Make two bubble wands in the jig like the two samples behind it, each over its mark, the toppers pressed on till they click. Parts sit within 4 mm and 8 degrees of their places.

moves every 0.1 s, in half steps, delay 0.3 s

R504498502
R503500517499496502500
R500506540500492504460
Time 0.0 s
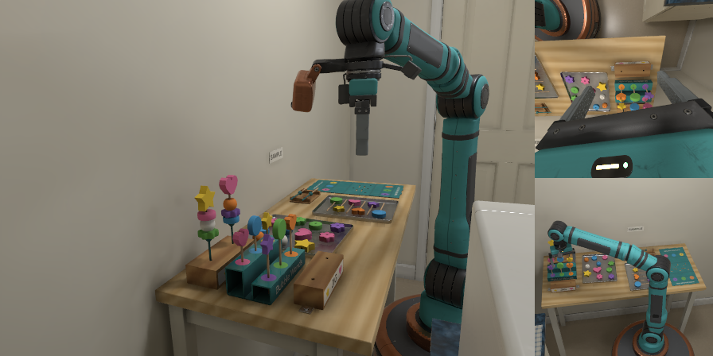C514 R544531430500600500476500403110

R497516579500484509460
R494528617502476514460
R495540644503468517460
R493546657502464519500
R494550659501464521500
R493552661499464520500
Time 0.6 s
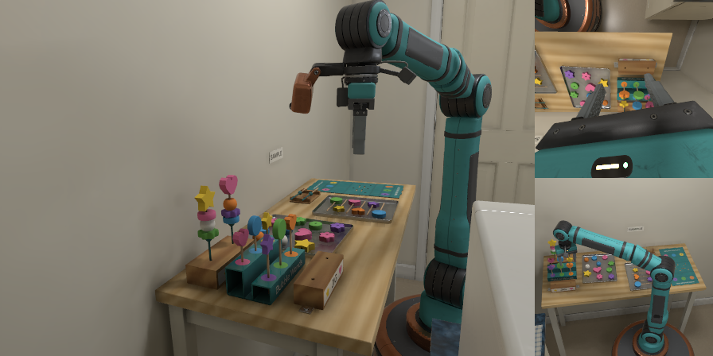C514 R544534439497600500483500402059

R493554661499464520500
R493554661499464520500
R492554658498464521500
R492554658497464521500
R494552655497464521500
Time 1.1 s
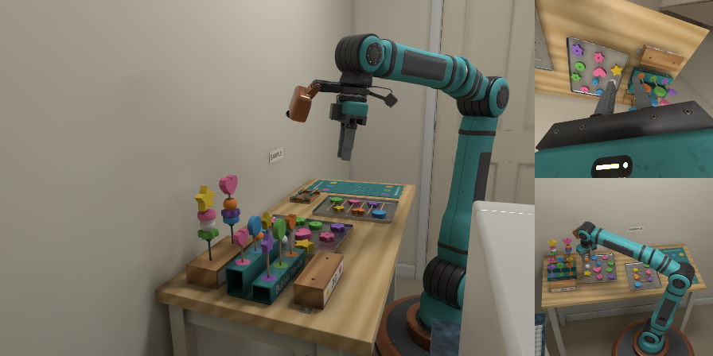C514 R542544469485599498506499400030

R495552649496466518500
R494548640496468518500
R494546632497470516500
R493546628495470515500
R494544626495470515500
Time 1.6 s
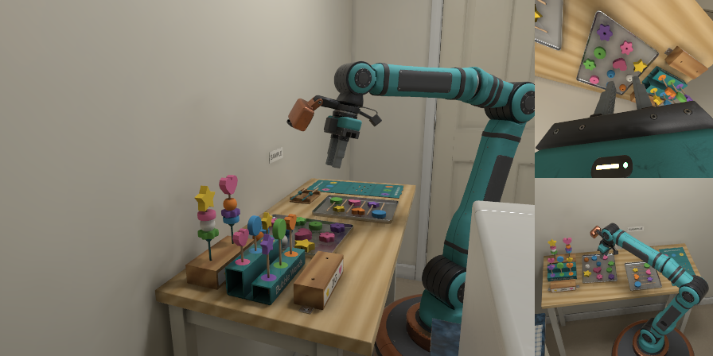C514 R541554499474596491530499405030

R495544624493470514500
R495544624493472514500
R497544625494472513500
R496546627492472512500
R496546632492470512500
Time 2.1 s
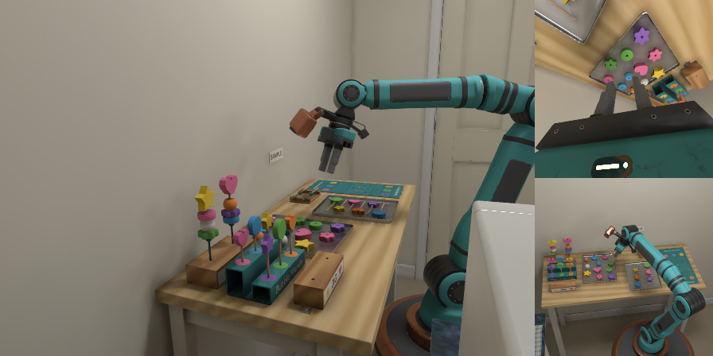C514 R540563524467593480549499413030

R494550635489468513500
R495550642489466513500
R495554647488466512500
R497554652488464512500
R496556654486464511500
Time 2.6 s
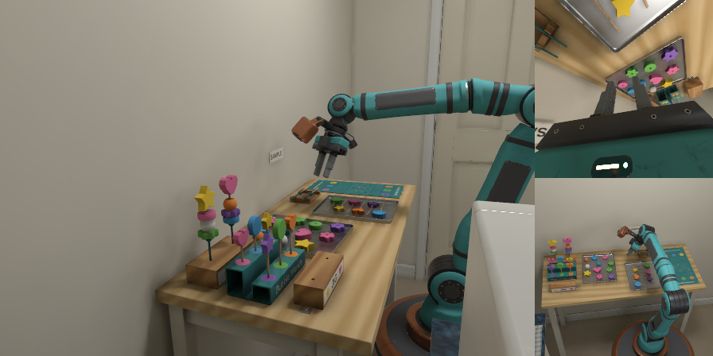C514 R540572548465588468566499425030

R498556655486464511500
R498556655484464510500
R499550635487468509500
R499538606488476506500
R501524567494484504500
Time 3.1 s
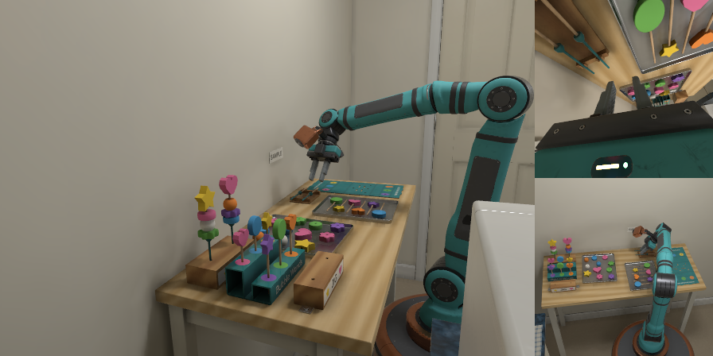C514 R539583577467582453582500442030

hold
hold
hold
hold
hold
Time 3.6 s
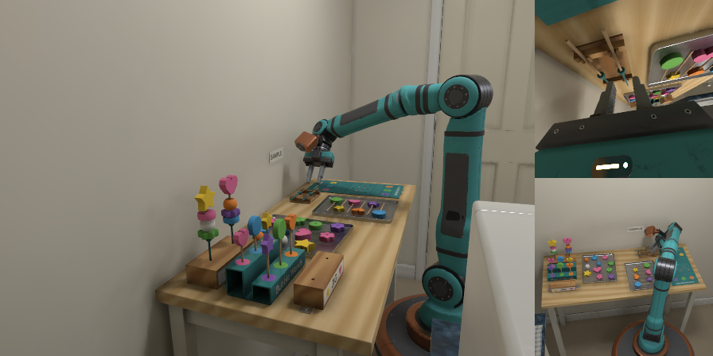C514 R539591596472577442590500456030

hold
hold
R502494496
hold
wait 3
R498514495
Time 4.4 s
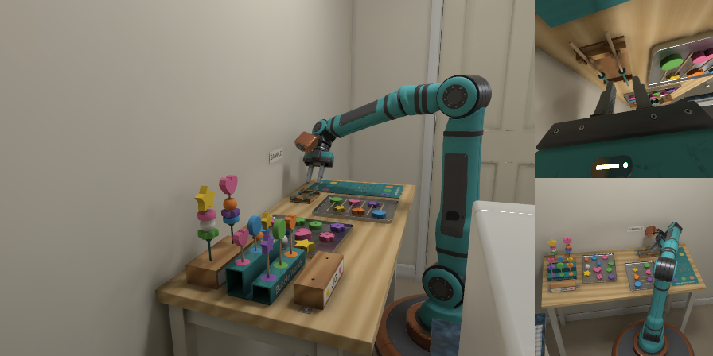C514 R539590597472577442590500456030

R497530492
R498546490
R499550493
R501540494
R499528497500500500500
R501514498
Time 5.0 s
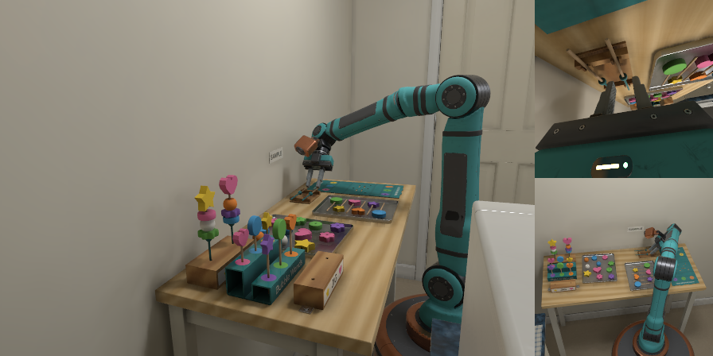C514 R539595596472577442590500456030

hold
hold
R501498498500500500470
hold
hold
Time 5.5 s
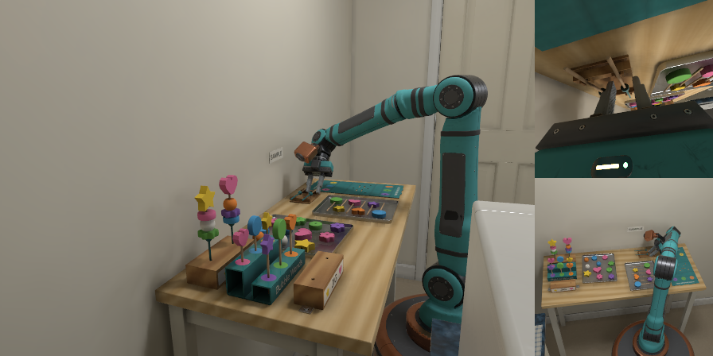C514 R539600596472577442590500456030

hold
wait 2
R504478491503494499500
R507458477508488497500
R514440440519474494500
R519438402529460492500
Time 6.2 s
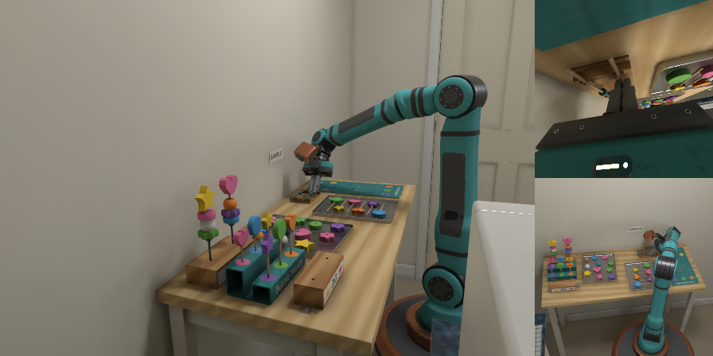C514 R539600596472577442590500456003

R523442371536450491500
R524450358540444491500
R524456354541444493500
R524460354541444498500
R522464358539446501500
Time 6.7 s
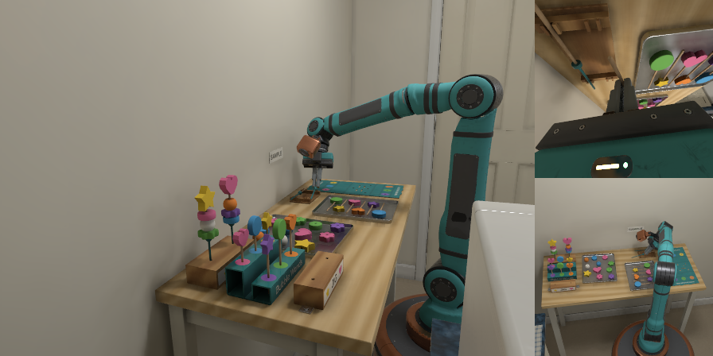C514 R541590581488586450597500476003

R520466363538446503500
R517470368535448506500
R515472374534450508500
R514474376532452511500
R513474377531452513500
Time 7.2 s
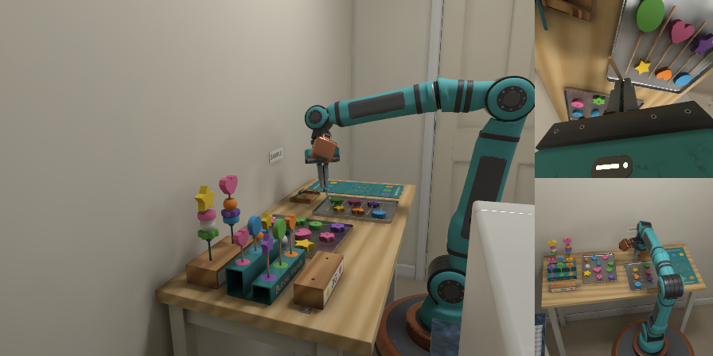C514 R544583554504597475599500513003

R513474377529454514500
R509474380528454516500
R508474382527456518500
R508474382526456519500
R508476379525454521500
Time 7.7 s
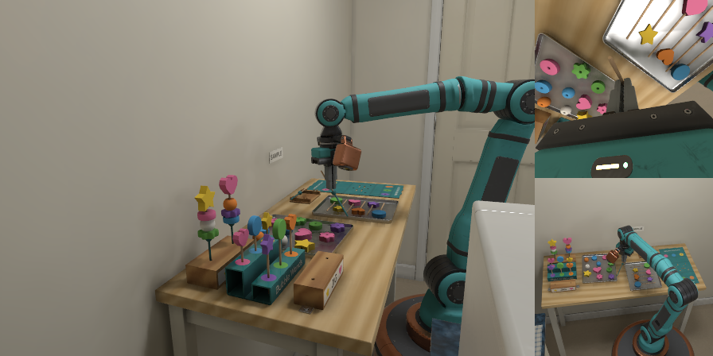C514 R546578530501600499590500544003

R507476376523454522500
R506476374522452524500
R505474371521452526500
R506474368520452527500
R506472360518450531500
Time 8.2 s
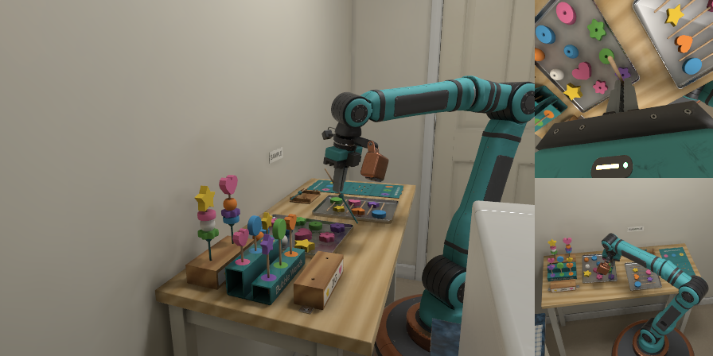C514 R547574507486598515573499569003

R506472354517448533500
R505470347516446536500
R506470341515444538500
R505470334512442539500
R507470330509442540500
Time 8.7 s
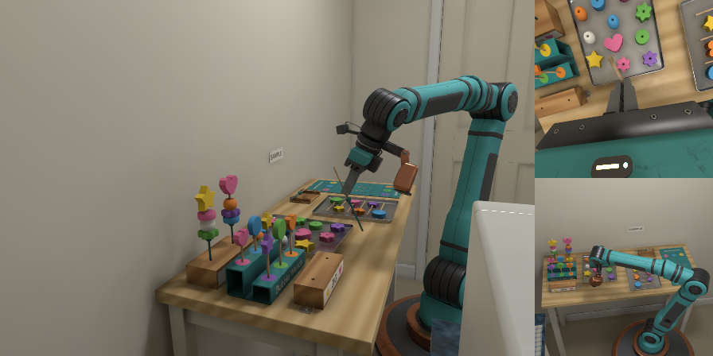C514 R547568482462590521547500588003

R508468328504440542500
R510468334502442541500
R508474359499452535500
R507482394499464526500
R504490437
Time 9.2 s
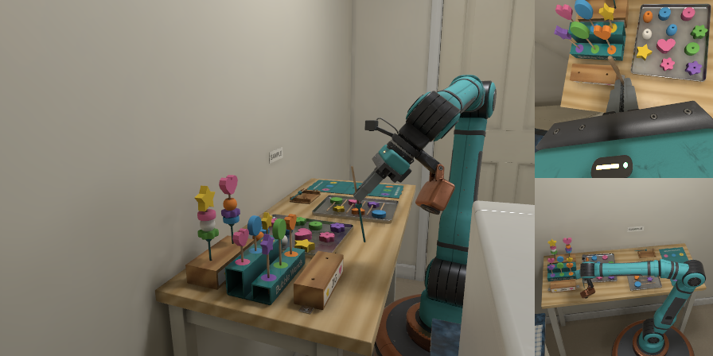C514 R548562450434575508511499599003

R503494470498488508500
hold
hold
hold
hold
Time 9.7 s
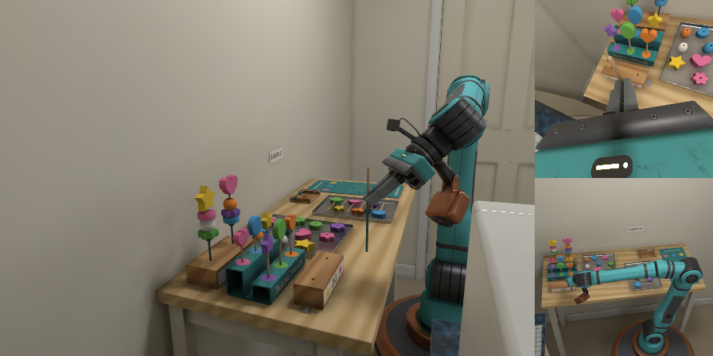C514 R548560434424565494491500600003

hold
R504498502
R503498504
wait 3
R499498502
R480500508
R459502516
R440502522
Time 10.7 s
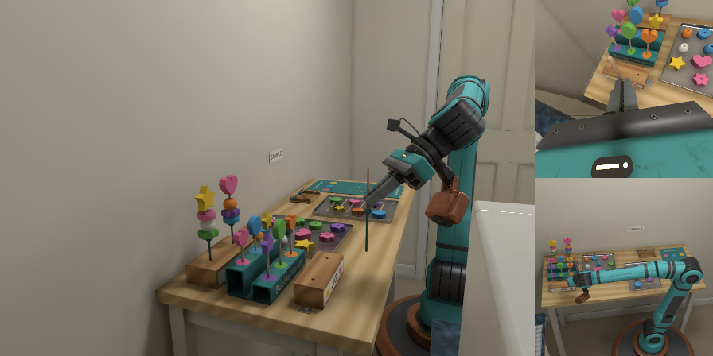C514 R548560434424564493491500600003

R432504525
R430508526
R432512525
R443516521
R458516517
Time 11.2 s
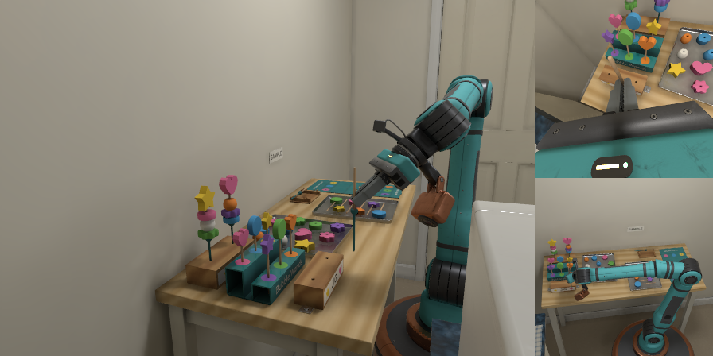C514 R540560437424565493491500600003

R474514512
R488512507
R496510503
R499510502
R502510501
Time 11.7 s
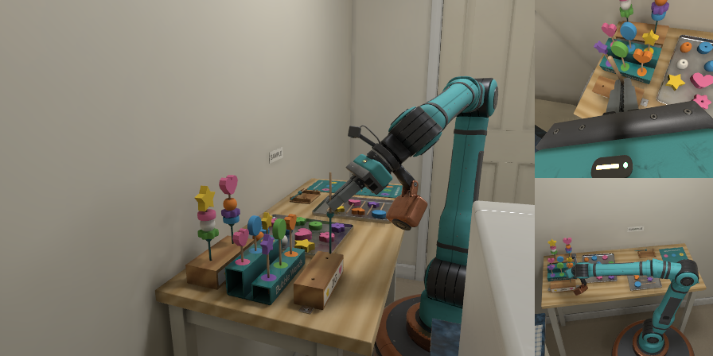C514 R530563441424564493491500600003

R502514501
R502522501
R502532501
R502540501
R502540501499500497500
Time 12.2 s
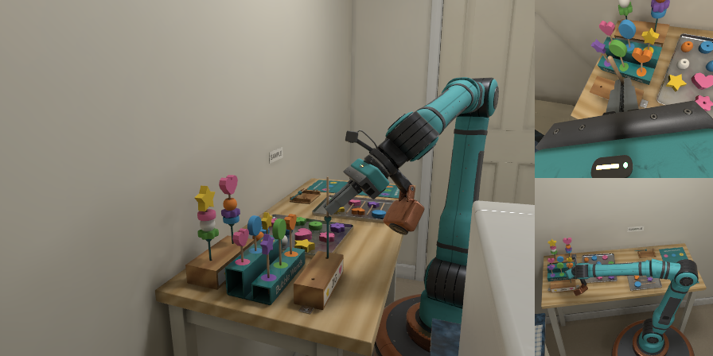C514 R529566441424564493491500600003

R501532503
R499520502
R501512503499500497500
R501506503499500497527
hold
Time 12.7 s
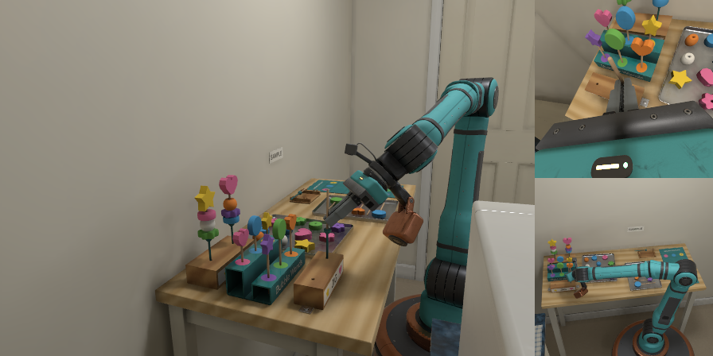C514 R529573441424565493491500600003

hold
hold
hold
hold
R525484503
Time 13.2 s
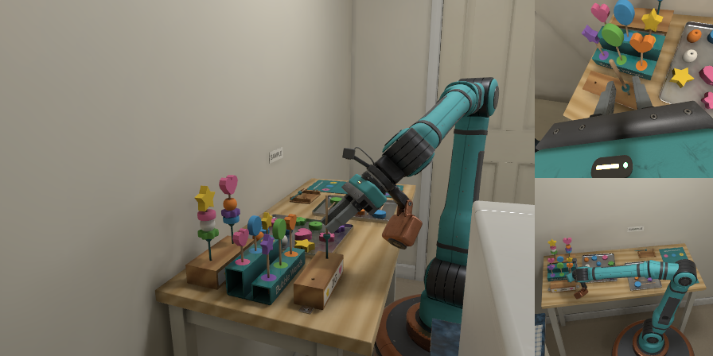C514 R528575441425566493491501600030

R544472515501504498500
R552466558503520486500
R545472609505538471487
R530486648505552458500
R522500671503560453500
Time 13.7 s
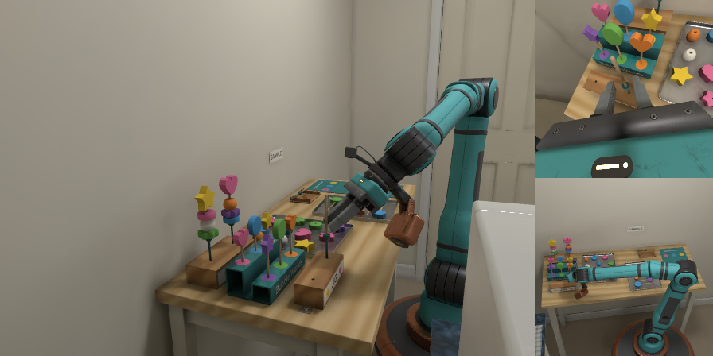C514 R531574441425566493491501600030

R516510677499562451500
R514516678495564451500
R512518672490562453500
R509520664486560455500
R507520655482558460500
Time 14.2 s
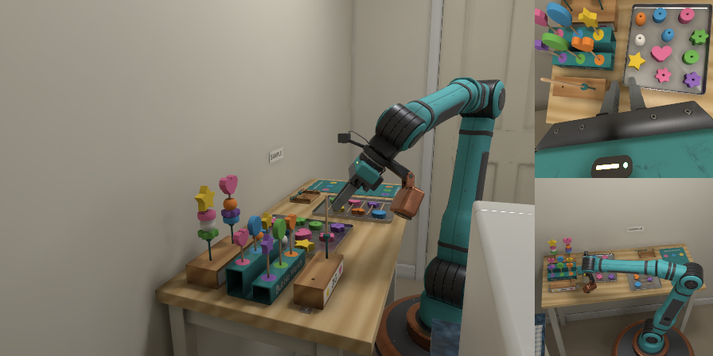C514 R537572467444582514521498598017

R506520648477556464500
R504518642475554468500
R504518638472550471500
R502518634470550474500
R500518629468548478500
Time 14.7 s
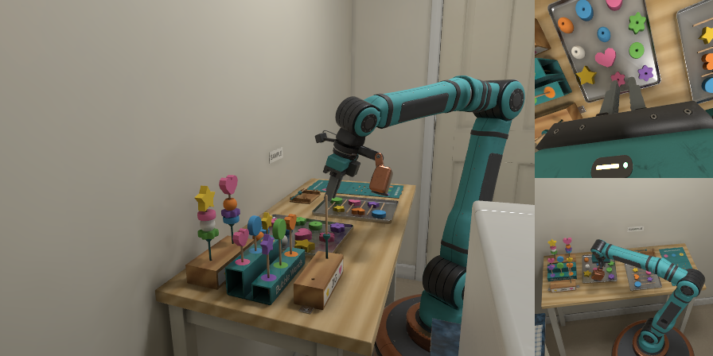C514 R539575498477595520556496583017

R499518626468548482500
R497518625468548484500
R495518624468548489500
R493518624467548491500
R491518624465548494500
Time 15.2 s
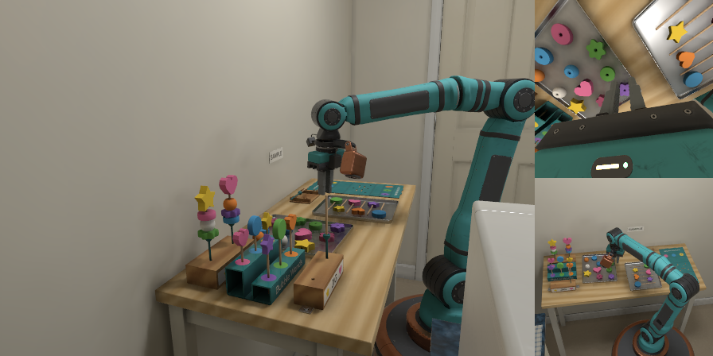C514 R539579523498600503579500561017

R489516628463548498500
R487518632461550503500
R486518638459552507500
R484520643459556511500
R480520651459558516500
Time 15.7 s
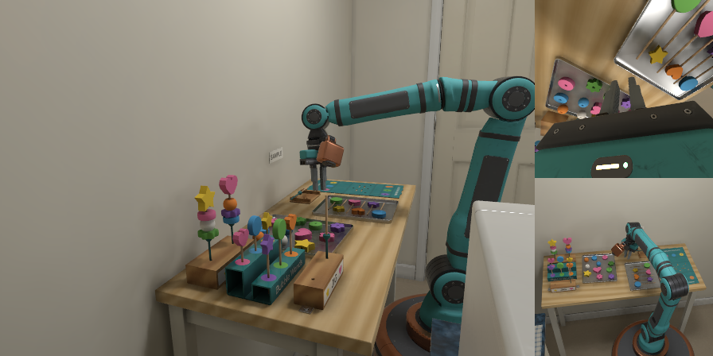C514 R538583546501598479594506533017

R477520658461560521500
R477520662463562526500
R476520660465560530500
R481516635473550527500
R486512602481538522500
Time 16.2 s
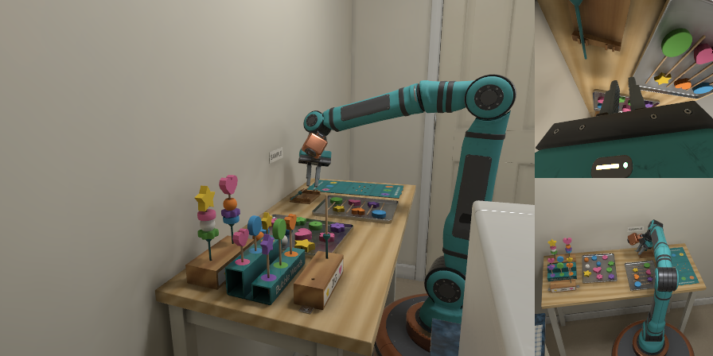C514 R535587574482588455598517494017

R491506560491524514500
hold
hold
hold
hold
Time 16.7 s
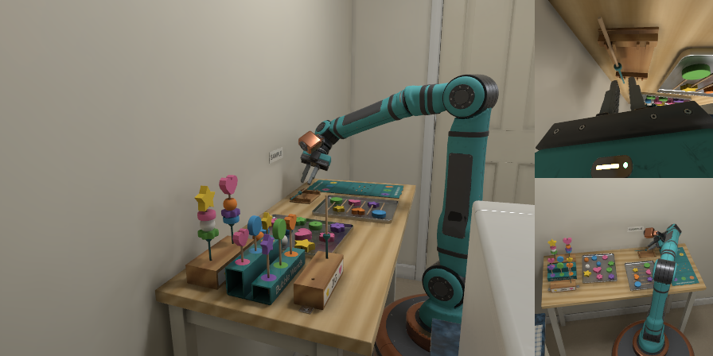C514 R532590598454574450587528460017

hold
hold
R502498496
R501498494
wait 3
R501500498
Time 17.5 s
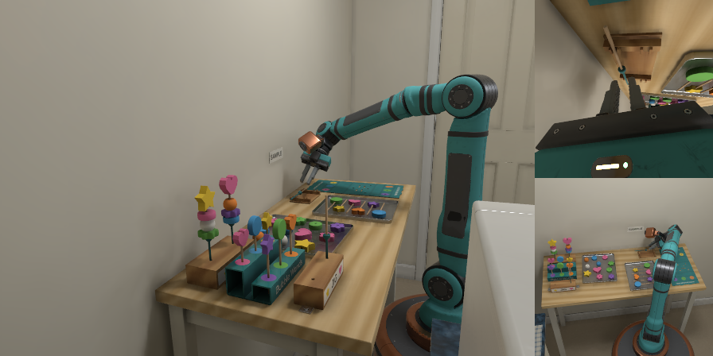C514 R531590599452573452586529458017

R496510500
R491526500
R488540503
R488546503
R489540504
R493528501
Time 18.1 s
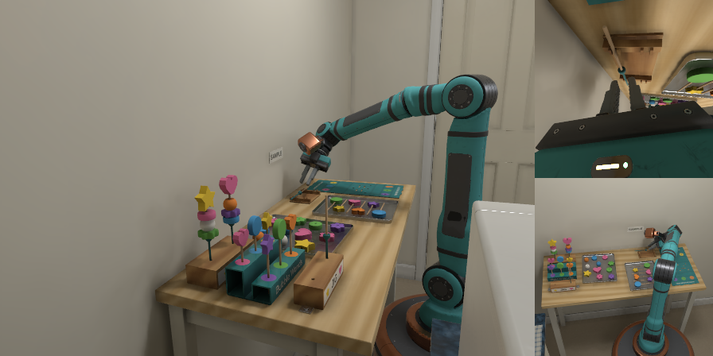C514 R531592599452573452586529459017

hold
hold
R501500498
R501498498500500500483
hold
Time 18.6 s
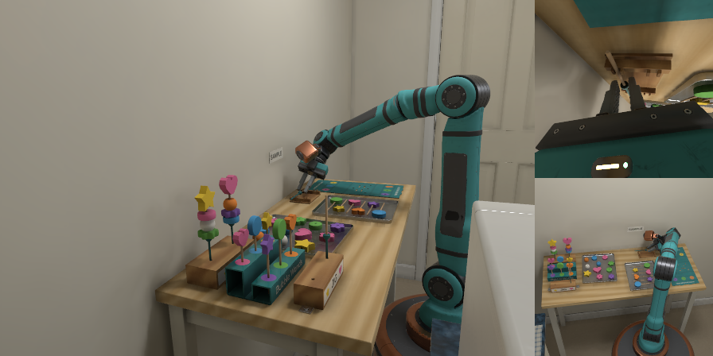C514 R528599600452573452586529458017

hold
hold
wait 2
R503478488501496498500
R506460470505490494500
R509440431511476487500
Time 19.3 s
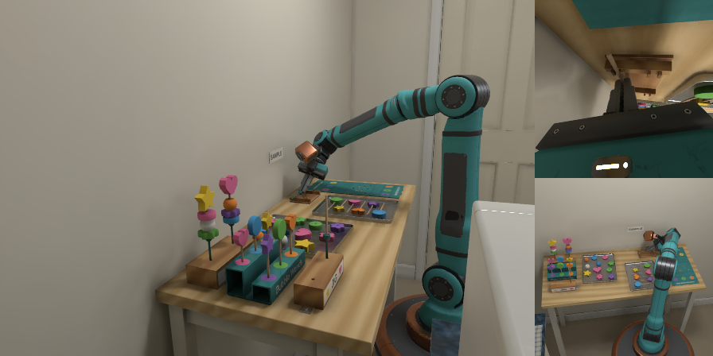C514 R528599600452573452586529458003

R515434392519464480500
R517432364525456476500
R520432349529452476500
R521432348531452477500
R519434347532450480500
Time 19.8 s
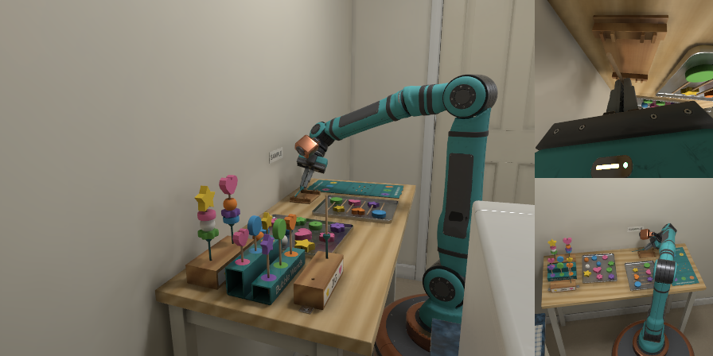C514 R529591590463579451592525471003

R519436347535452483500
R516438348535452488500
R517440350536452491500
R514442356534454494500
R513444359533454496500
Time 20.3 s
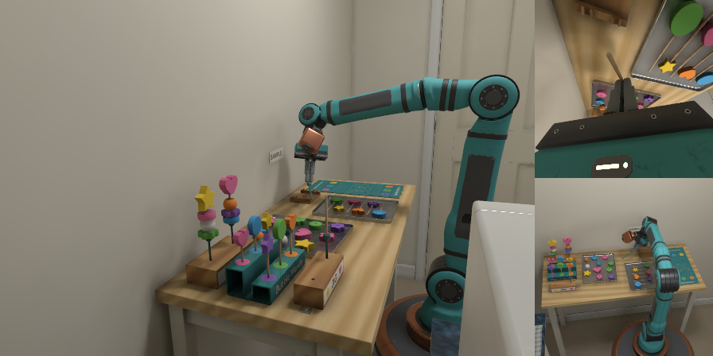C514 R532579560490592463599513506003

R510446360533456501500
R510446360534456503500
R508448359532456507500
R508448359531456509500
R504450360530456512500
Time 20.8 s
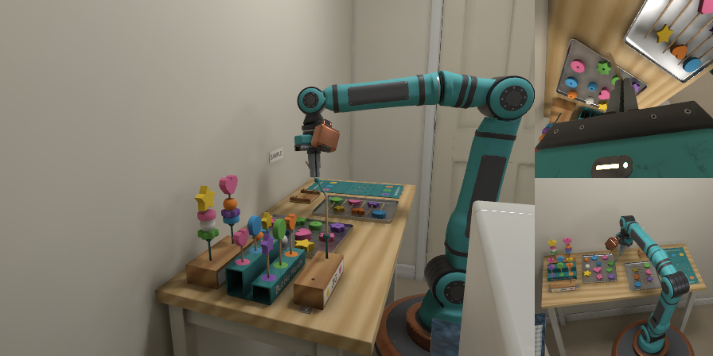C514 R534569533502599485592504538003

R505452358531456515500
R502452354529456518500
R502452350528456520500
R500452344526454524500
R500454340525452526500
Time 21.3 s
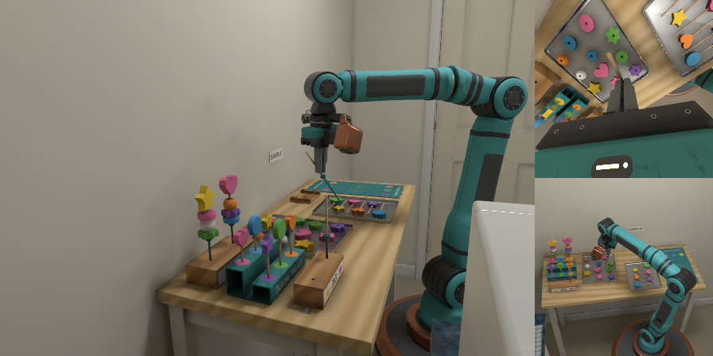C514 R535559506496600508578498563003

R500458335524452529500
R500460331520450532500
R501464329517450533500
R500468326514450536500
R498476326511450537500
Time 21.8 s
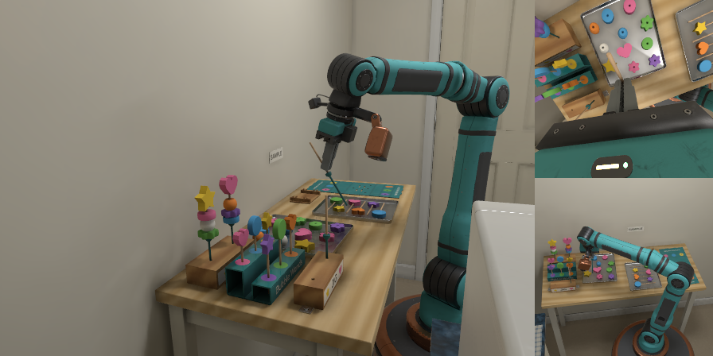C514 R534550477476595522556495583003

R499484324508450537500
R500498322506450538500
R501516325503448539500
R502546336498448541500
R502570359495450538500
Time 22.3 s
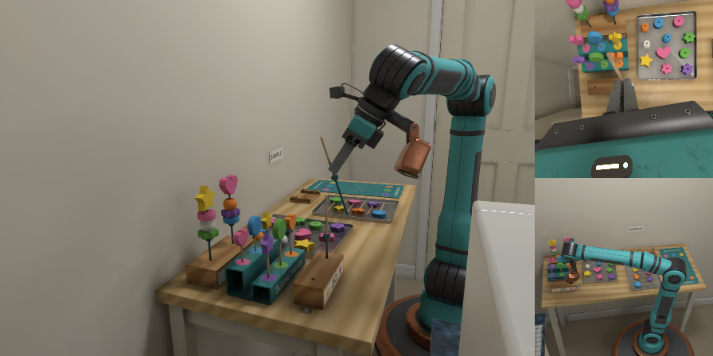C514 R533545444448583519528495596003

R502580399493456532500
R503572439493466523500
R502548472
hold
hold
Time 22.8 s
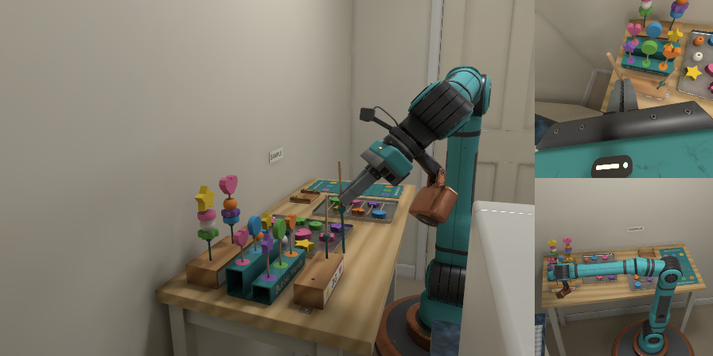C514 R532555416426567499498499600003

hold
hold
hold
hold
hold
R503498504
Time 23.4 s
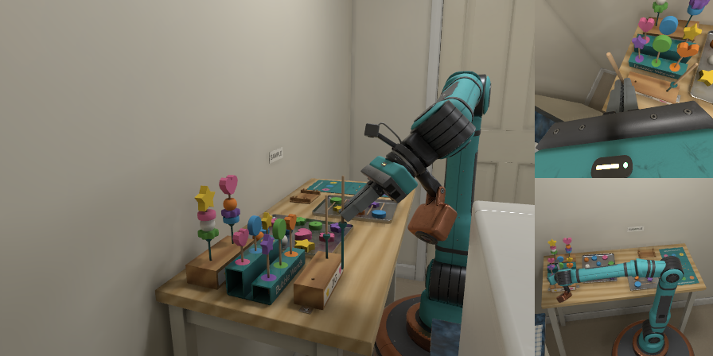C514 R532560414424565493491500600003

R502498505
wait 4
R483500507
R463502513
R445508518
R439514520
